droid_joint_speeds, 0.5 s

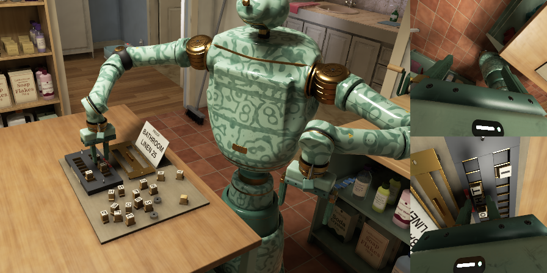R joints 68 71 -79 101 104 -91 -11, 430 -410 67, 0 -1 -100, 93 -36 0, 32. L joints 77 70 -70 121 123 -116 89, 396 322 182, 0 0 -100, 0 -100 0, 110. Torso joints 348. Base. Camera 1166 506 799, -73 -47 -49, -56 83 4

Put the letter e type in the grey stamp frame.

[0.12, -0.39, 0.01, -0.15, 0.07, -0.24, -0.01, 0.71, 0.00, 0.00, 0.00, 0.00, 0.00, 0.00, 0.00, 0.00, 0.000, 0.000, 0.000, 0.000]
